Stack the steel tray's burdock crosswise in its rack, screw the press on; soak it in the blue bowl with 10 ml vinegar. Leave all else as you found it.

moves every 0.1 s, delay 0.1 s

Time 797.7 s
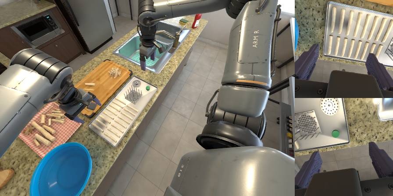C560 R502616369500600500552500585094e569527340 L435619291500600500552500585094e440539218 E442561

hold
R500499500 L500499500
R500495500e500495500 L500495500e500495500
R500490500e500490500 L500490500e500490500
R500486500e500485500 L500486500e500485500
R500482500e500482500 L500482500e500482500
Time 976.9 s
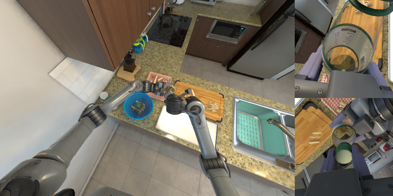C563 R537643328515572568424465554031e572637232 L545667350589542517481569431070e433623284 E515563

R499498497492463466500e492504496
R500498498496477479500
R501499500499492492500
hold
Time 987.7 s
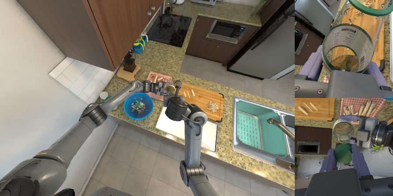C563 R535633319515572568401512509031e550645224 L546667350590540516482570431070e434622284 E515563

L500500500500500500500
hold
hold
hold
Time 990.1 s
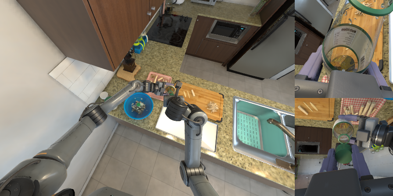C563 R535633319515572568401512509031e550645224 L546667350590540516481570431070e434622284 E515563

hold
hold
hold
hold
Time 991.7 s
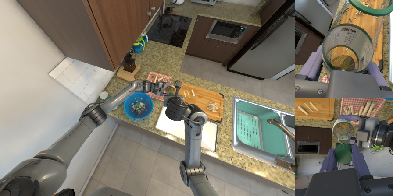C563 R535633319515572568401512509031e550645224 L546667350590540516481570431070e434622284 E515563

hold
hold
hold
hold
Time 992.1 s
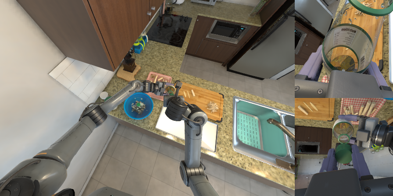C563 R535633319515572568401512509031e550645224 L546667350590540516481570431070e434622284 E515563

hold
hold
hold
hold
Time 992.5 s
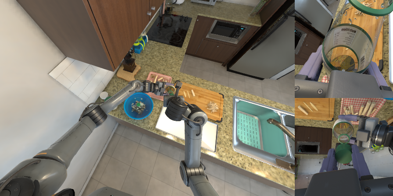C563 R535633319515572568401512509031e550645224 L546667350590540516481570431070e434622284 E515563

hold
hold
hold
hold
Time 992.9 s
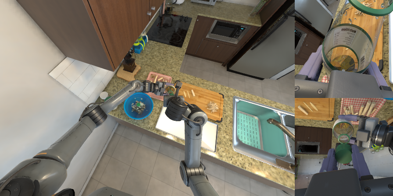C563 R535633319515572568401512509031e550645224 L546667350590540516481570431070e434622284 E515563

hold
hold
hold
hold
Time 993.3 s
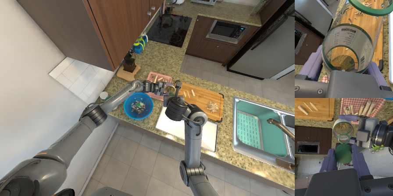C563 R535633319515572568401512509031e550645224 L546667350590540516481570431070e434622284 E515563

hold
hold
hold
hold
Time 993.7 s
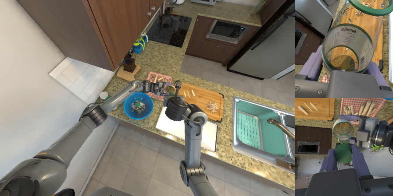C563 R535633319515572568401512509031e550645224 L546667350590540516481570431070e434622284 E515563

hold
hold
hold
hold
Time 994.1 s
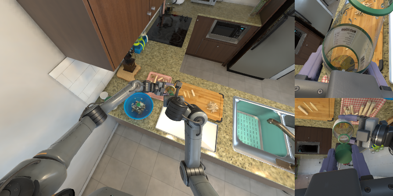C563 R535633319515572568401512509031e550645224 L546667350590540516481570431070e434622284 E515563

hold
hold
hold
hold
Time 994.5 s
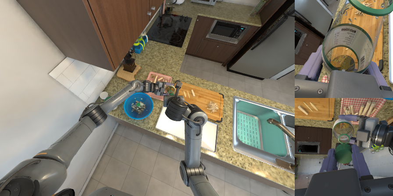C563 R535633319515572568401512509031e550645224 L546667350590540516481570431070e434622284 E515563

hold
hold
hold
hold
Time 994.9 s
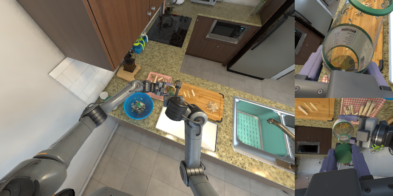C563 R535633319515572568401512509031e550645224 L546667350590540516481570431070e434622284 E515563

hold
hold
hold
hold
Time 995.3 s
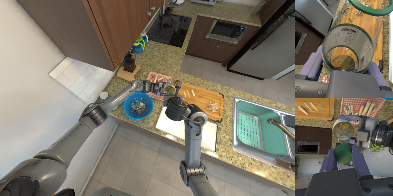C563 R535633319515572568401512509031e550645224 L546667350590540516481570431070e434622284 E515563

hold
hold
hold
hold
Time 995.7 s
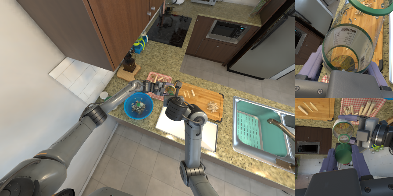C563 R535633319515572568401512509031e550645224 L546667350590540516481570431070e434622284 E515563

hold
hold
hold
hold
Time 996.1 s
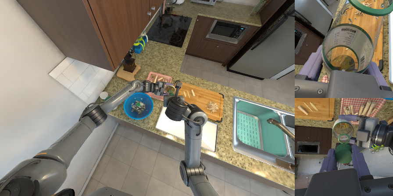C563 R535633319515572568401512509031e550645224 L546667350590540516481570431070e434622284 E515563

hold
hold
hold
hold
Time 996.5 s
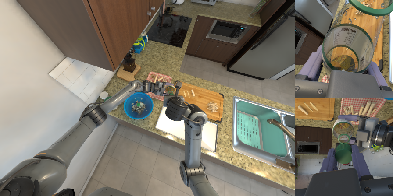C563 R535633319515572568401512509031e550645224 L546667350590540516481570431070e434622284 E515563

hold
hold
hold
hold
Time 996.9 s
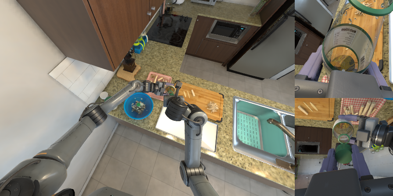C563 R535633319515572568401512509031e550645224 L546667350590540516481570431070e434622284 E515563

hold
hold
hold
hold
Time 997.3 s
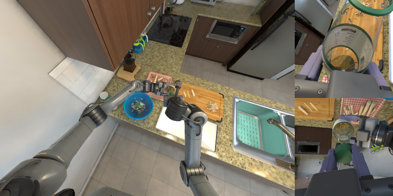C563 R535633319515572568401512509031e550645224 L546667350590540516481570431070e434622284 E515563

hold
hold
hold
hold
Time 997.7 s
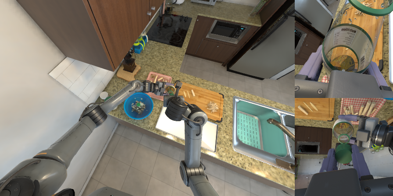C563 R535633319515572568401512509031e550645224 L546667350590540516481570431070e434622284 E515563

hold
hold
hold
hold
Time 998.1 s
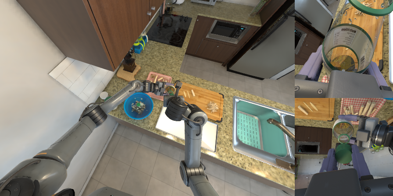C563 R535633319515572568401512509031e550645224 L546667350590540516481570431070e434622284 E515563

hold
hold
hold
hold
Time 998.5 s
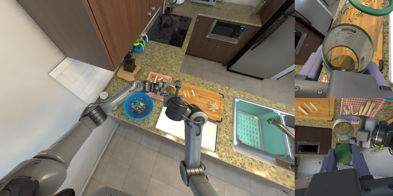C563 R535633319515572568401512509031e550645224 L546667350590540516481570431070e434622284 E515563

hold
hold
hold
hold
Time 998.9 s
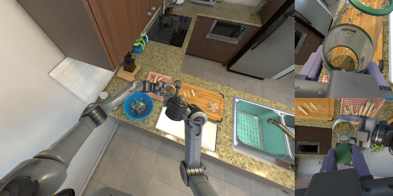C563 R535633319515572568401512509031e550645224 L546667350590540516481570431070e434622284 E515563

hold
hold
hold
hold
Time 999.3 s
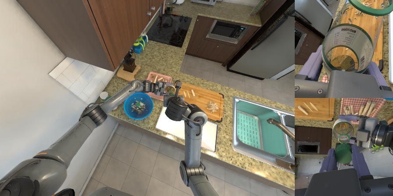C563 R535633319515572568401512509031e550645224 L546667350590540516481570431070e434622284 E515563

R501508510500501499500
R502515518500502498500
R505513515 L501499501
R503508507
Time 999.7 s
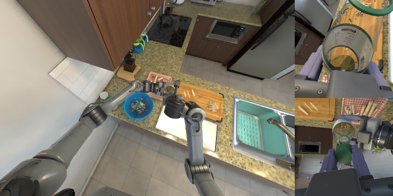C563 R535637323517572567402514511031e558642227 L546667350590540516481570431070e434622284 E515563

hold
R500500501
hold
hold
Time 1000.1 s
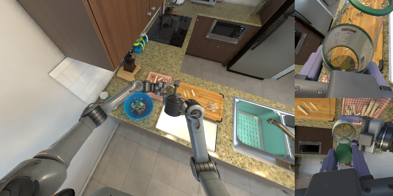C563 R536639325517572567402514511031e562641229 L546667350590540516481570431070e434622284 E515563

R500500501
R500501502
R500502503
R501503504
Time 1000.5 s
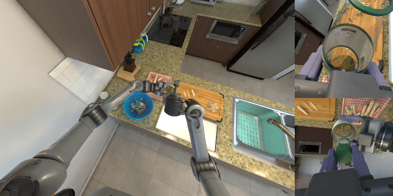C563 R536639325517572567402514511031e563641229 L546667350590540516481570431070e434622284 E515563

R501503504
R501503503
R501504503
R501504504
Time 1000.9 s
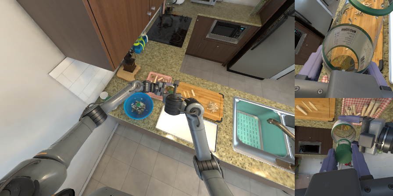C563 R536640326517572567402514511031e566639230 L546667350590540516481570431070e434622284 E515563

R501504504
R501503504
R501503504
hold
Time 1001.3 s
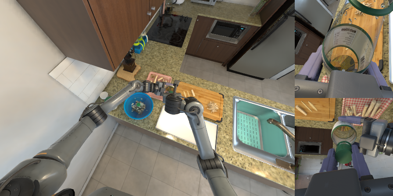C563 R537642328517572567402514511031e570638232 L546667350590540516481570431070e434622284 E515563

hold
hold
L499499501
hold
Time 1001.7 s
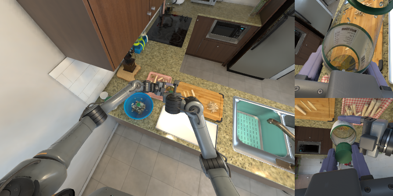C563 R537643329517571568402514511031e572637232 L546667350590541516481569430070e434622284 E515563

hold
R500500500503517516500
R500500500507533531500
R500501500509538536500
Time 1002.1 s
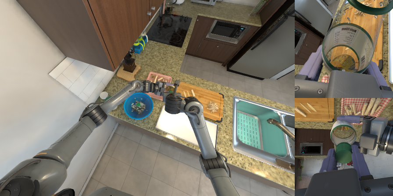C563 R537643329517571568402504521031e573637232 L546667350590541516481569430070e434622284 E515563

R500500500509539537500
R500500500509539537500
R499500500509538537500
R499500500509538537500
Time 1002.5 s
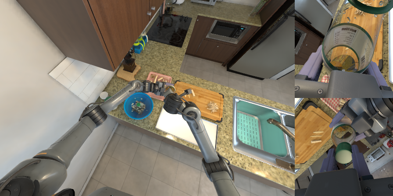C563 R537643329518571568443451566031e576638228 L545667350590541516481569431070e434622284 E515563

R499500500509538537500
R499500500510537537500
R499500500510538537500
R499499500510538537500
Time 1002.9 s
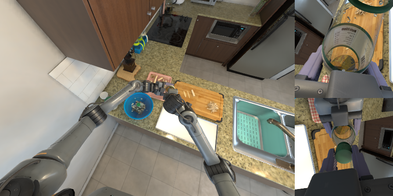C563 R537643329518572567521430569031e578638226 L545667350590540516481570431070e434622284 E515563

R499498501510537536500
R499499501511537536500
R499499501511538537500
R500499501511538537500
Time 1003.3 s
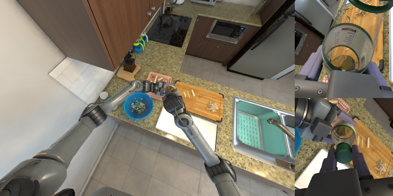C563 R537643329518572567585455526031e579638226 L545667350590540516481570431070e434622284 E515563

R500498501511538536500
R500498501511538536500
R500498501511539536500
R500499501511539535500
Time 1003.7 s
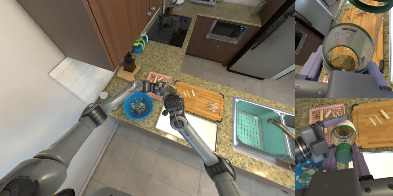C563 R537643329517573566594509467031e578638227 L546667350590540516481570431070e434622284 E515563

R500499501511538534500
R500499501510533530500
R501498501508528525500
R501498501507522520500
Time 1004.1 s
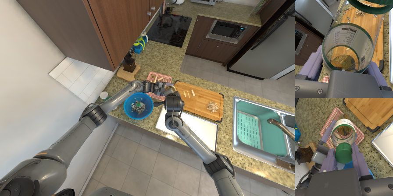C563 R537643329517573567546554429031e577636230 L546667350590540516481570431070e434622284 E515563

R501498501506518516500
R500499501505516514500
R500500500500500500500 L500499500501500500500
hold
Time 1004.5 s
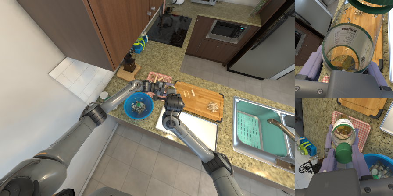C563 R537643329516573567509566426031e576636232 L545667350590541515479570432070e434622285 E515563

hold
hold
L500498501501502501500
R500500500500498498500
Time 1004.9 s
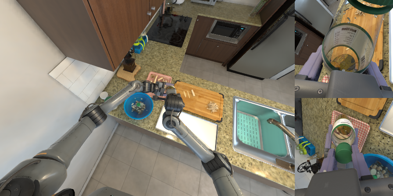C563 R537643329516573566514565425031e576636231 L545667350590540516481570431070e433623284 E515563

hold
L500500500501502502500
R500499500500498497500
L500499500500503502500
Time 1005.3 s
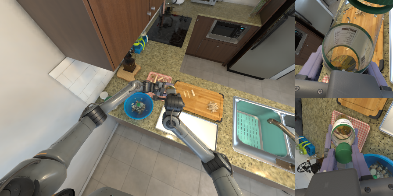C563 R537643329516573566515565425031e576636231 L545667350590540516481570432070e434622284 E515563

hold
hold
hold
L500500500500501501500
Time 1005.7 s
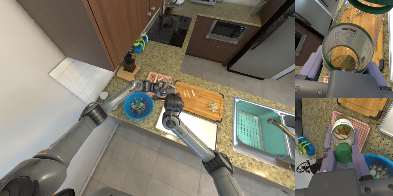C563 R537643329517573566515564425031e576635232 L545667350590540515480570432070e434622284 E515563

hold
R500499500501498499500
hold
R500499500501499500519
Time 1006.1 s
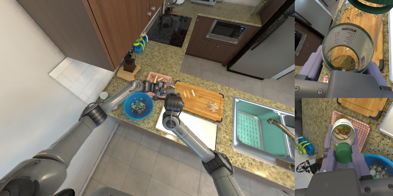C563 R537643329516573566516564425031e576636231 L545667350590540515480570432070e434622284 E515563

hold
hold
hold
R500500500500500499500
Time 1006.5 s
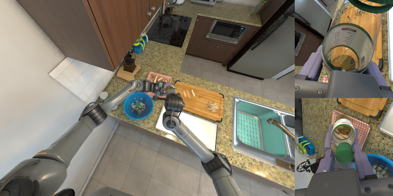C563 R537643329516573567516565425047e576636231 L545667350590542514479570432070e434621285 E515563

L500499500
L500499500501499499500
hold
R500497497 L494499503500496499500
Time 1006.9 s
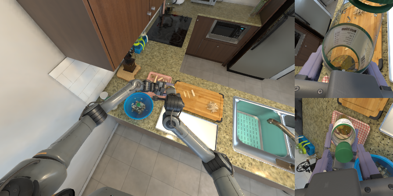C563 R537643329517573567516565425050e576635232 L546667350590541515479570432070e434621285 E515563

R497486488 L477498511498484500500
R497479479500500500540 L460498517495473500500
R505480474500500500540 L453498518493470499500
R516485473500500500540 L453497519492471498500
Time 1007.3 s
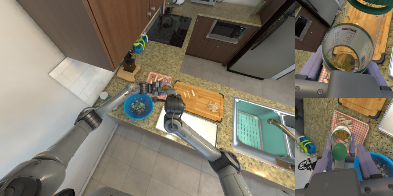C563 R536638323517572567516565426050e584630235 L536667354584543533495567426070e424628278 E515563

R525491474500500500540 L453497519492472497500
R530496476499500500528 L453498518492473496500
R533497477 L453499517492474495500
R533497477500500500500 L453498516492475495500
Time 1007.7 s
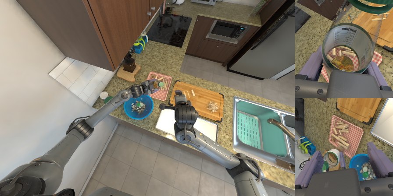C563 R546634312516573567516565426094e597626228 L515666362565547560531556423070e413635268 E515563

R532498477 L453498516492476494500
R528498481e516499475 L453498516493476493500
R516498490e509497488 L454498516493477492500
L454498516494478491500
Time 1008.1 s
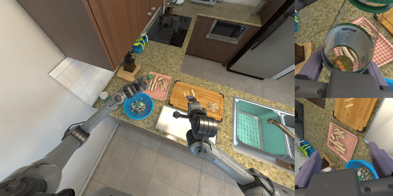C563 R559632302516573567516565426094e605627215 L493666369544551574563542434070e409638261 E515563

L453497516495478492500
L453498514495478492500
L454497514496478491500
L453498514498478491500
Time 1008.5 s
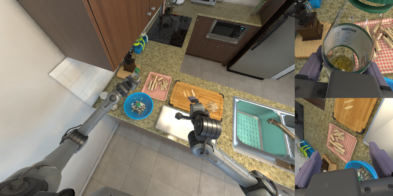C563 R561632301516573567516565426094e606627214 L472665375524554581586526457070e407640257 E515563

L453497514499477491500e499500500
L454498514499477491500e500499503
L455499514500478492500
L457503513500478493500
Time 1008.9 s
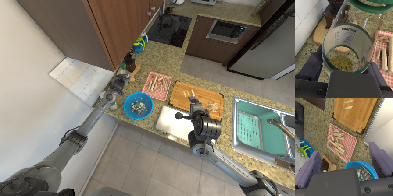C563 R560632301516573567516565426094e606627214 L451665382503555584599512489070e407640256 E515563

L463509512500480494500
L472515511501484495500
L480523509501492498500
L488528509
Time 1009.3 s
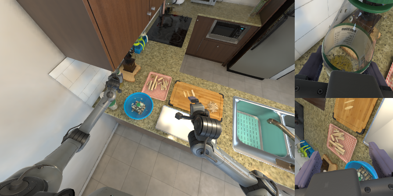C563 R560632301516573567516565426094e606627214 L434670387482555582598501520070e411640259 E515563

R500500500 L494531508
L498532507500500500500
L500533506
L500528505
